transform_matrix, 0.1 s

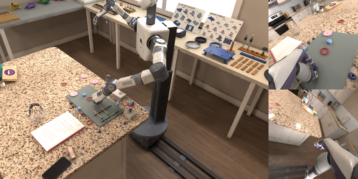R 339 -525 261, 0 0 -100, 100 0 0, 96, tips 15 -12 123, 21 106 124, 4 106 125, -13 107 122, -28 104 102. L 559 327 28, -2 -26 -97, -100 8 0, 6, tips 15 -30 124, 16 -60 125, 6 -44 72, -10 -40 63, -21 -39 57. Base. Camera 717 1505 1072, -27 -74 -62, -95 32 3
right matrix: 0.000 1.000 0.000 0.339 1.000 0.000 0.000 -0.525 0.000 0.000 -1.000 0.261; gripper: 0.096; thumb: 0.015 -0.012 0.123; index: 0.021 0.106 0.124; middle: 0.004 0.106 0.125; ring: -0.013 0.107 0.122; little: -0.028 0.104 0.102
left matrix: -0.081 -0.996 -0.023 0.559 -0.963 0.084 -0.256 0.327 0.257 0.001 -0.966 0.028; gripper: 0.006; thumb: 0.015 -0.030 0.124; index: 0.016 -0.060 0.125; middle: 0.006 -0.044 0.072; ring: -0.010 -0.040 0.063; little: -0.021 -0.039 0.057
base: 0.000 0.000 0.000

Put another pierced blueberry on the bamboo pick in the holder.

right matrix: 0.000 1.000 0.000 0.338 1.000 0.000 0.000 -0.525 0.000 0.000 -1.000 0.261
left matrix: -0.081 -0.996 -0.023 0.553 -0.963 0.084 -0.255 0.318 0.256 0.001 -0.967 0.064; gripper: 0.000; thumb: 0.016 -0.036 0.122; index: 0.017 -0.054 0.124; middle: 0.006 -0.044 0.069; ring: -0.010 -0.040 0.061; little: -0.020 -0.040 0.054
